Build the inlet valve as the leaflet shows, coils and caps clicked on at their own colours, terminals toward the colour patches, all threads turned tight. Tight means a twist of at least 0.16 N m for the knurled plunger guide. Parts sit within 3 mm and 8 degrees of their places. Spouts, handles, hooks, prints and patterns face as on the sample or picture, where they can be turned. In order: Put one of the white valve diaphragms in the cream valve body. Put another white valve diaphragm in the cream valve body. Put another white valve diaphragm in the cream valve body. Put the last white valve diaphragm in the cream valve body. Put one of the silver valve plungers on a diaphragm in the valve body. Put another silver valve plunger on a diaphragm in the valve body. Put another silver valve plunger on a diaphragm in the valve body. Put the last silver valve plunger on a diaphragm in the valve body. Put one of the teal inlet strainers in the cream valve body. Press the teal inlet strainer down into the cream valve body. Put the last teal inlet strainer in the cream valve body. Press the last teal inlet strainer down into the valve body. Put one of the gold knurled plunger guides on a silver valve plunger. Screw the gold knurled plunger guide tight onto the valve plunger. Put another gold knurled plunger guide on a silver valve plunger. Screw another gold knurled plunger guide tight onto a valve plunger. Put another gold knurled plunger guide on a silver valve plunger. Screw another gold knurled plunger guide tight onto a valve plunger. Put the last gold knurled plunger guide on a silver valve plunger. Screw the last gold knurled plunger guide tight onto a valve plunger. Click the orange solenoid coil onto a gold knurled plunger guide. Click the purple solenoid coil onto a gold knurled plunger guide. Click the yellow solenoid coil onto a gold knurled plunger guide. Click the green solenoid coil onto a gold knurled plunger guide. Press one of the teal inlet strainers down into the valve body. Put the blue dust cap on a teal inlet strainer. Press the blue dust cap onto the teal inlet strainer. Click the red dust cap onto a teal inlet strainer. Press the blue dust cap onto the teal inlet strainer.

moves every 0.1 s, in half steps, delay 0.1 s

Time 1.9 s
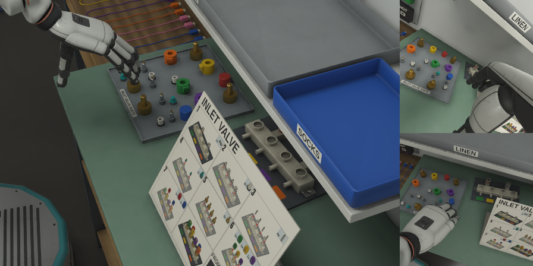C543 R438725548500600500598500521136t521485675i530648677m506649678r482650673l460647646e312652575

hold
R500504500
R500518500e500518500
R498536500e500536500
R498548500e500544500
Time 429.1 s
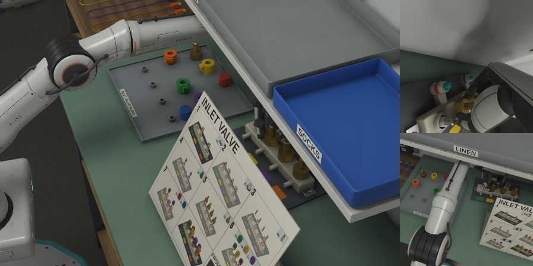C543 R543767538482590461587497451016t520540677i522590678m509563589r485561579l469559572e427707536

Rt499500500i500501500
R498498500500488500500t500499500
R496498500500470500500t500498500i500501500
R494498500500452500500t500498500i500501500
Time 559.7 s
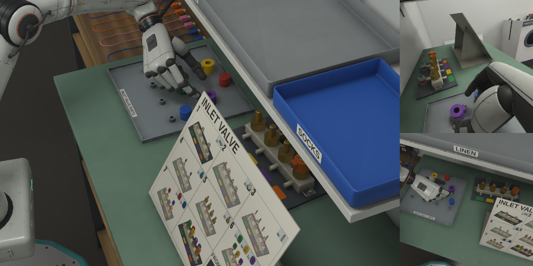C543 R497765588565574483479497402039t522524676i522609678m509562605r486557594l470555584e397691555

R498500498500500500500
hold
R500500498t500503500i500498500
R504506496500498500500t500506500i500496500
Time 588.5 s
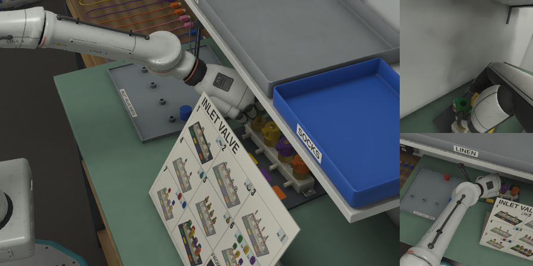C543 R534754551542583537579486441015t522541676i522591678m509564589r486560579l469560572e386672516

R500528498
R498524498
R498520500
R498514500
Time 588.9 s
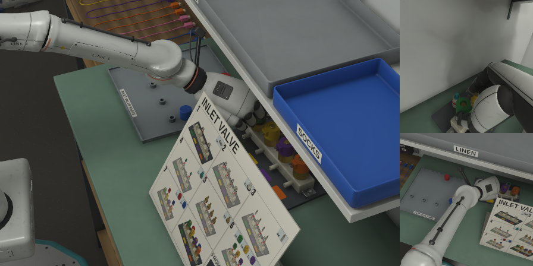C543 R534760551542583537579486441015t522541676i522591678m509564589r486560579l469560572e388672516

R498512498
R500518498
R500524500
R500528500
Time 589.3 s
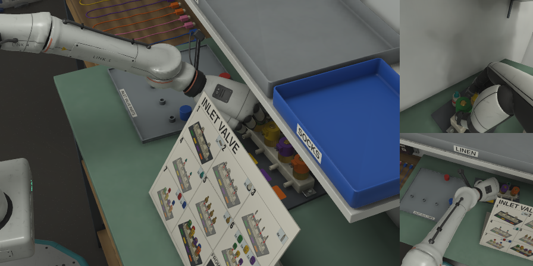C543 R534761551543582537579486441015t523541676i522591678m509564589r486560579l469560572e388672516

R500530500t501528491i505470489
R500532500
R502532502
R502532502
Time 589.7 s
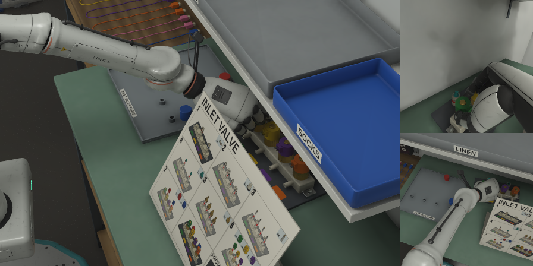C543 R534762550543582538579485441014t525541676i523591678m509564589r486560579l469560572e389673516

hold
hold
R502520502
R502508502
R502500504
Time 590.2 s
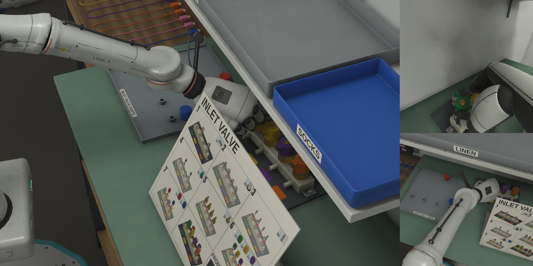C543 R534761550543582538579486441015t525541676i524591678m509564589r486560579l469560572e388673516

R500494502
R500490502
R500490502500500500500
hold
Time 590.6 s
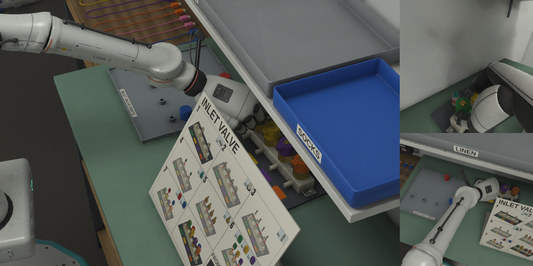C543 R534761551542583537579486441015t523541676i523591678m509564589r486560579l469560572e388673516

R500490500
hold
hold
R500494502500500498500t501515496i502485496
R500496502t500499500i500499500
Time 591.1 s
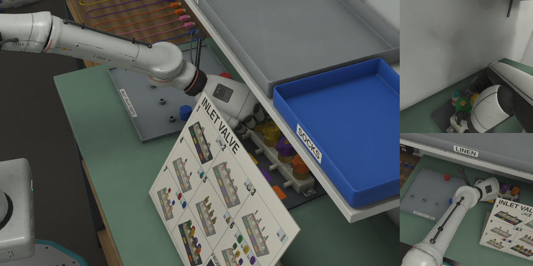C543 R534761551542583537579487440015t523541676i523591678m509564589r486560579l469560572e388673516

Ri500501500
Rt500499500i500501500
Rt500499500i500501500
R498498500500502500500t501498500i501502500
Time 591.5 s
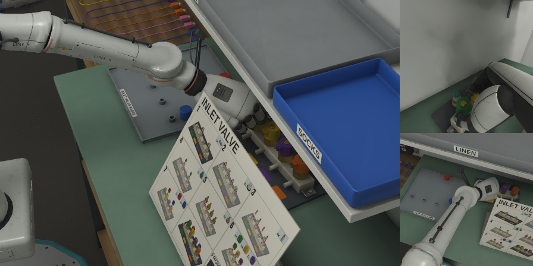C543 R534761551542583537579486440019t523538676i522593678m509564589r486560579l469560572e388673517

R502494502498502500500t500494500i500506500m500499506r500500504l501498504
R506492508494502502500t499495500i499506500m500498510r500498505l500498504
R511492514490502504500m500498510r501496506l501497508
R515496521484502505500m499500508r500498508l500499505
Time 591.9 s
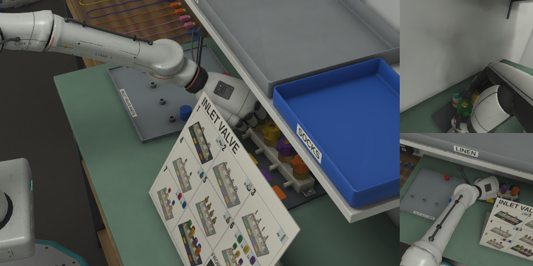C543 R535760552542584535578486440026t522533676i522599678m509562596r486559583l469558575e389673517

R523498525478502507500m499500503l500501504
R527500525476502509500m500500503r500501505l501500502
R529500517474502511500m500500503r500500503l501500502
R527502511473502511500
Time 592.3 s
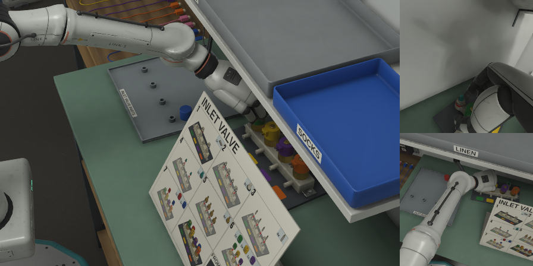C543 R540760556537590521578482441027t522533676i522601678m509561603r486557591l469557581e396677522

R520506505476502509500r500500501l500499502
R514510501482500507500r500500501
R510512496486500503500
R506512496492500502500l501499501
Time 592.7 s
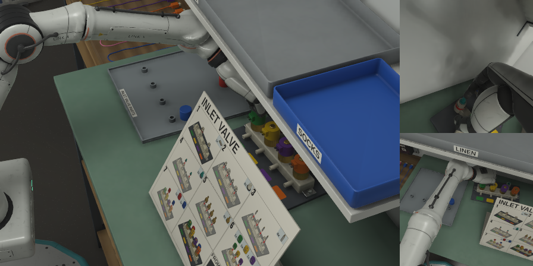C543 R544762557530595504579478444027t522533676i522601678m509561605r486557593l469556584e405683528

R502512498496500500500
R500510498
R496512500
R492516504
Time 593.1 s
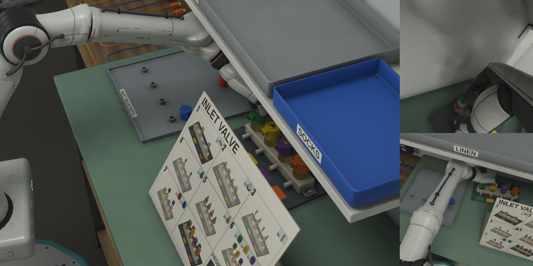C543 R545765556529596500580476445027t522533676i522601678m509561605r486557594l470555585e407684529

R492522504
R492526504i500496499
R494530504
R494532502i500493499
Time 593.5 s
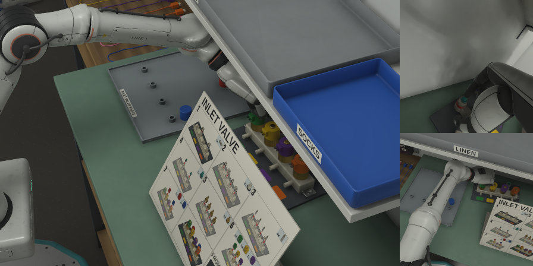C543 R545765557531595499579474445029t522533676i521605678m509561605r486557594l470555585e406684530

Ri501491499
R498528498i501489499
R498520498i501488499
R500510496i501487499
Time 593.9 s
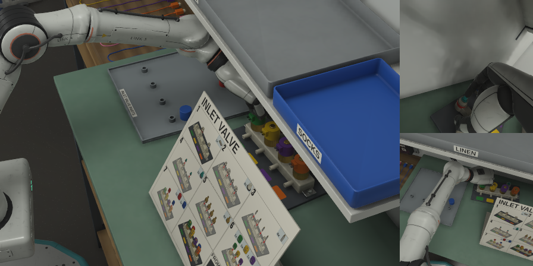C543 R545766557533595499579472445030t522532676i520606678m509561605r486557594l470555585e406684530

R500500494i501487499
R500492494i502487499
R500486498
R498484500
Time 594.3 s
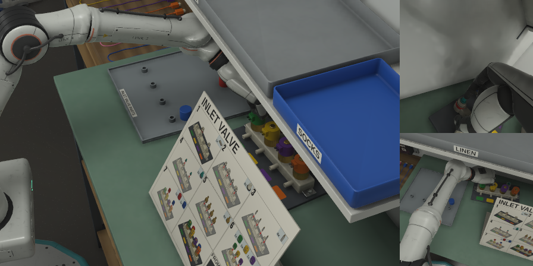C543 R545765556530595499579474445025t522532676i522597678m509561605r486557594l470555585e406684529

R498488498i499504500
Ri499507501
Ri499507501
R498498498
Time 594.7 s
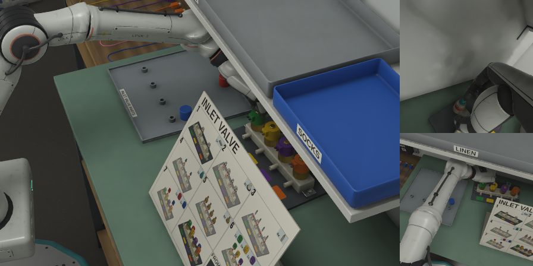C543 R545763556529596500580476445025t522533676i522596678m509562605r486557594l470555585e406684529

hold
hold
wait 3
R488496507502498500500t499495500i499506500
R475494519502496500500
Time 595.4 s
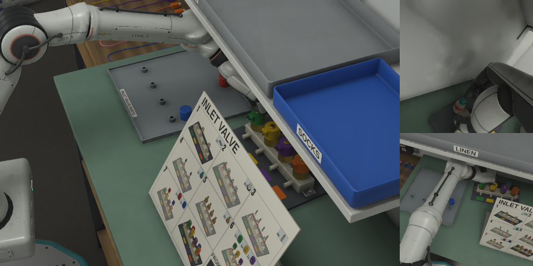C543 R545763556529596500580476445026t522533676i522599678m509562605r486557594l470555585e406684529

R458496536502494498500i500504500
R440500549502492498500t500498500
R424500554498492500500
R412498550496494504500
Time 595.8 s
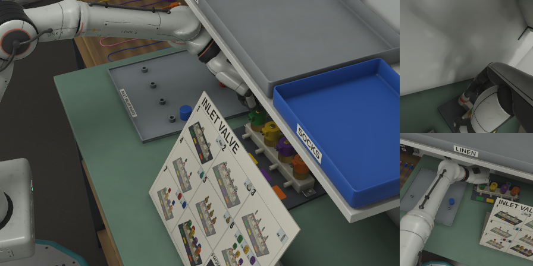C543 R536763564530595503582476448034t521528676i522605678m509562605r486557594l470555585e400680529

R400496537492500506500
R391496517490504506500
R386498503494506506500
R384502493500508504500
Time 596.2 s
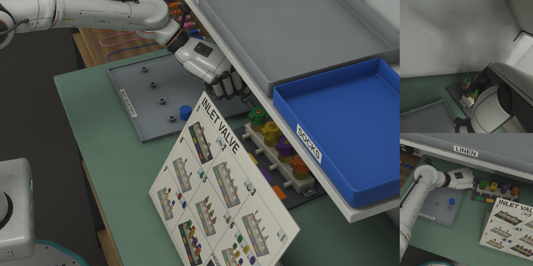C543 R515762572528596498583474450034t521527676i522605678m509562605r486557594l470555585e388675529

R391506489504506502500
R407508486506506500500
R431510489
R456508492504502502500
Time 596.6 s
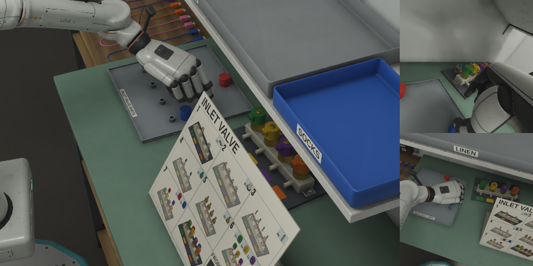C543 R490764571530595499580475445035t521527676i522605678m509562605r486557594l470555585e372669520

R478506495502502502500
hold
hold
hold
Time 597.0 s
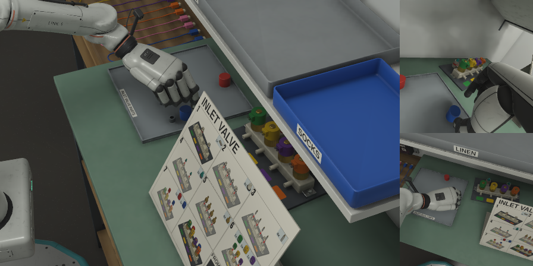C543 R486765570530595500579476444035t521527676i522605678m509562605r486557594l470555585e371669519

R502512502t500503501i500496500
R504524506t500505501i500494500
R504532506t500505500i500494500
R504532506t500506500i499494500
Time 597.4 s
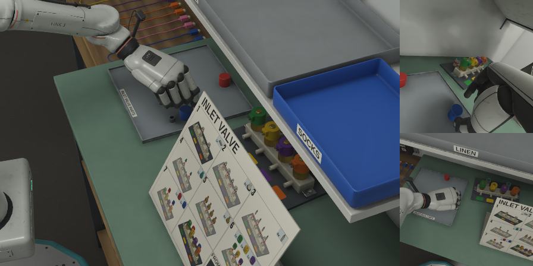C543 R487768571529596500579476444030t521530677i522602678m509561605r486557594l470555585e373669521

R502526504t500504499i500497499
R502516502t501508498i501492498m500500498r500500497l500501498
R500508500t500501500i500498500m500501500r499500500l500501500
Rt500505499i500494499m500500499r500500499l500500499
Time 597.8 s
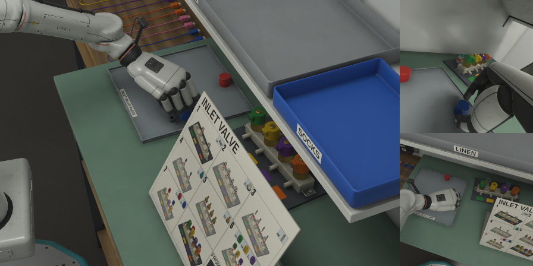C543 R488774572529596500579476444020t522537676i522595677m509561605r486557593l470555584e376670524

Rt500509498i500490498m500500496r500500496l501500496
Rt499498501i499503501m500500501r500500501l501500501
Ri499506501l500500502
Rt499496501i499506501
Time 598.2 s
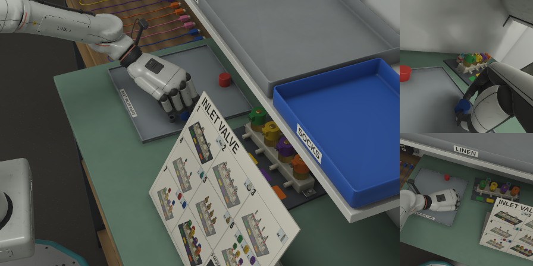C543 R488774572529596500579476444016t522540676i522592677m509561602r486557591l470556582e376670524

Rt500502500i500497500l500500501
Rt500505500i500495500
R500498500500502500500i500494500
Rt500505500i500494500
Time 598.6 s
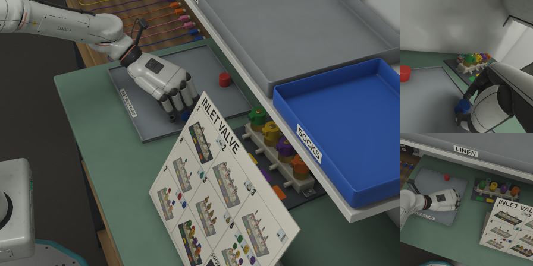C543 R488774572529596500579476444016t521540677i522594678m509562605r486557594l469556585e376670524

R498498498500504500500t501504499i501494499r500500499l501500499
Rt501510497i502489497m500500496r500500496l501500496
R500500498500502500500t501515495i502485495
R500500500500502500500t501515496m500500495r500500496l501501496
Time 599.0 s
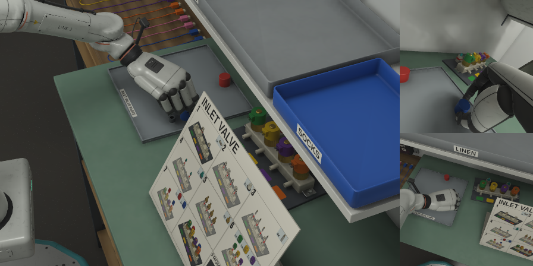C543 R488774572529596499578476442014t522541677i522591678m509562604r486557592l470556583e376670525

Rt501517496i502486496m500500495r500500496l501501496
R498496498502502500500r500501496
R500490498m500500496r500501496l500501497
R504476498500500500500m500500496r500501496l500501497
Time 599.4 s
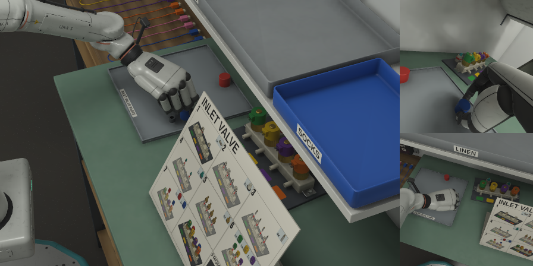C543 R488774573529596499577476441013t521542676i522590678m509562597r486557587l470557578e376671525

R512464495
R530452495502498498500m500500496r500501496l500501497
R550446496504496498500
R576446498506494496500m500501497r499502498l500501498
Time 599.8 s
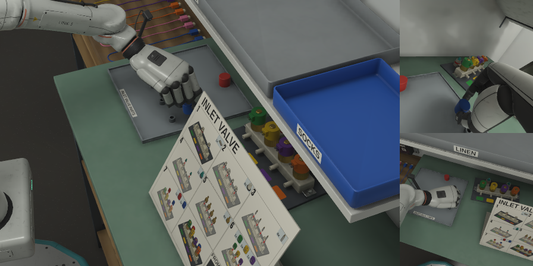C543 R491767572529596500577476441013t521542677i522590678m509562593r486558582l469558574e376670524

R594456504508494494500
R605472509512496493500t502516496m500502498r499502499
R613484515514498489500
R613498517515502487500
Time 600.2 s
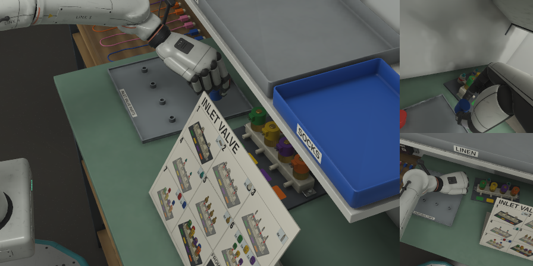C543 R514757574532594508579478443014t521542677i522590678m509564589r485560580l469559572e387674527

R609506515515504487500
R604510501513506487500
R596510487512506489500
R581510470508506492500
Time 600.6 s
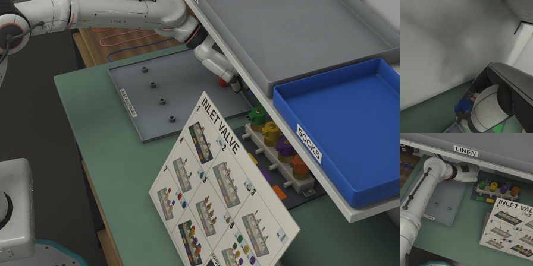C543 R538759577539591515576478438014t522542677i522590678m509564589r485560580l469559572e402682533

R570506455504508494500
R565504433500510498500
R558502413494512502500
R549500398490512504500
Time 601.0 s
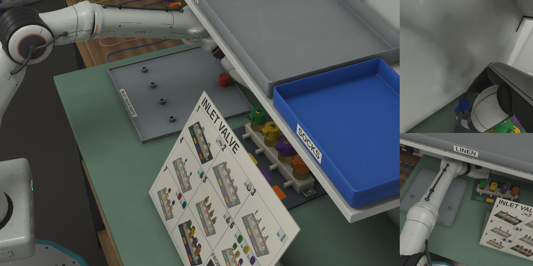C543 R554760565540590514571478433014t522542677i522590678m509564589r485560580l469559572e411688531

R541496394488510507500
R535494390488510509500
R531494392488510511500
R525494401488508509500
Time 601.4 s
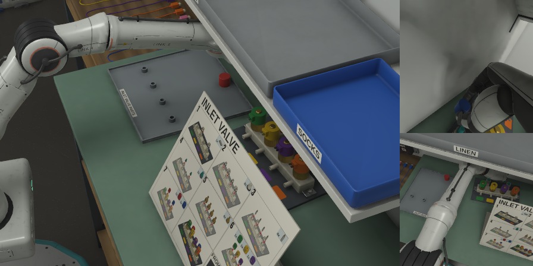C543 R562760544536593505568478430014t522542677i522590678m509564589r485560580l469559572e417691528

R518496417488506509500
R511496437490506506500
R506498460494504502500
R501500480496502500500
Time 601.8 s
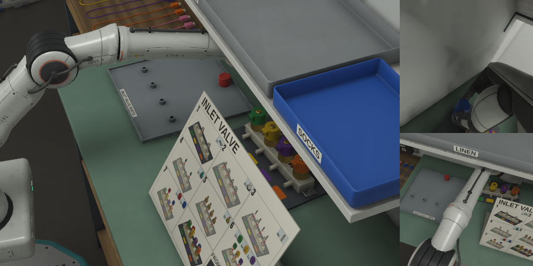C543 R566759525529596496566477429014t522542677i522590678m509564589r485560580l469559572e422695523

hold
hold
hold
hold
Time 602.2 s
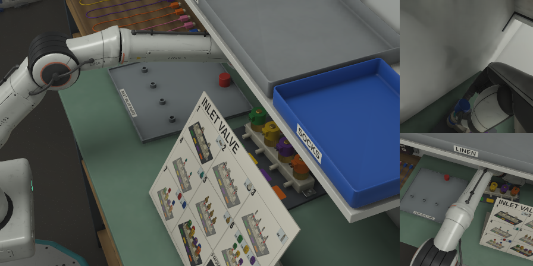C543 R567760523528596494566476429014t522542677i522590678m509564589r485560580l469559572e423696523

hold
R498498500
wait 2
R498500502498500502500
R496504502496500502500
R498508502
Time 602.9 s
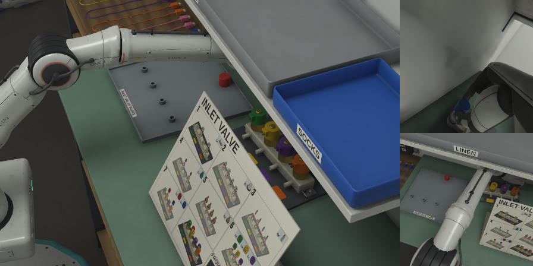C543 R566760523528596494566476429014t522542677i522590678m509564589r485560580l469559572e423696523

R498510500
R498510498
R498514498
R498516500
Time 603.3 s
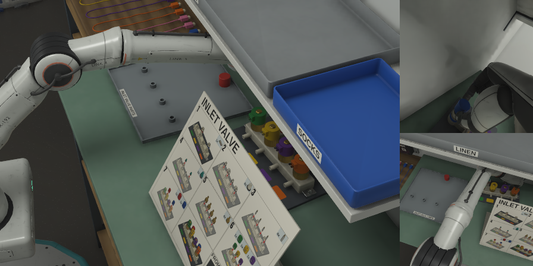C543 R566762523527596492566476429014t522542677i522590678m509564589r485560580l469559572e423697524

R498518500
R498518500
R498522498500500502500
hold
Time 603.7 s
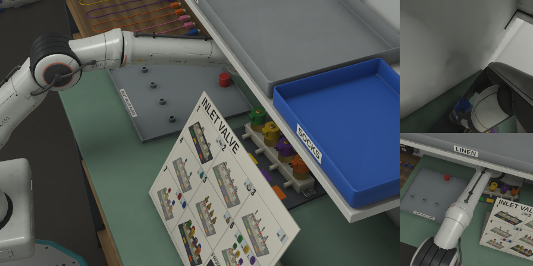C543 R566764523528596493566475429014t522543676i522592678m509564589r485560580l469559572e423697524

hold
R498510498
R498500498
R498490498
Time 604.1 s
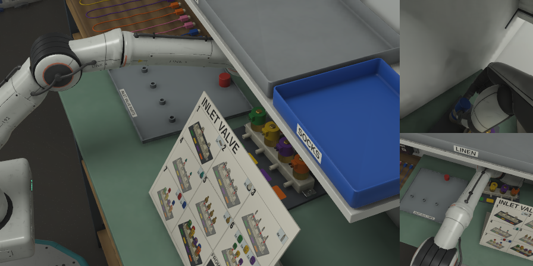C543 R566764523527596493566476429013t522544676i522592678m509564589r485560580l469559572e424697524

R498480500
R498474500
R498474500
R498484498
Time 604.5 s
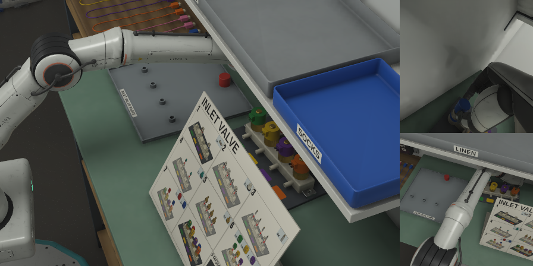C543 R566761523527596493566476429014t522543676i522592678m509564589r485560580l469559572e423697524

hold
hold
hold
R498502500498500498500
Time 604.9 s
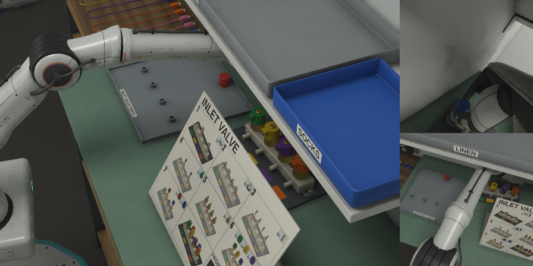C543 R566760523527596492566476429014t522543676i522592678m509564589r485560580l469559572e423697523

R498506502496500498500
R498508502
R498508500
R498512498
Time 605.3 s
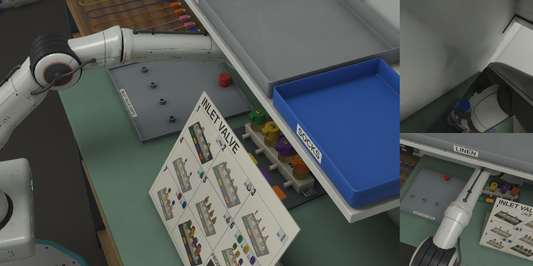C543 R566761523528596491566474430014t522543676i522592678m509564589r485560580l469559572e423697524

R498514498
R498516498
R498518498
R498518498
